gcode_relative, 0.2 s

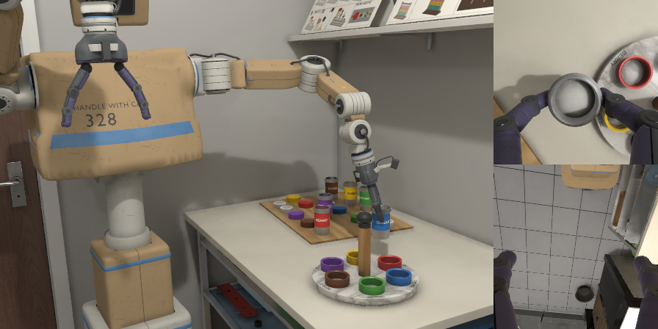R 394 -113 469, 0 0 -100, 0 100 0, 126, tips 0 -74 146, 0 74 147. L 343 610 130, 19 22 -96, 75 -66 -1, 42, tips 0 29 146, 0 -30 146. Base. Camera 1365 -341 568, -86 46 -21, 48 88 -4

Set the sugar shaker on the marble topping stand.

T2 G91 G1 X45.6 Y-13.6 Z0.0 A0.1 B-0.2 C-4.2 S27.6
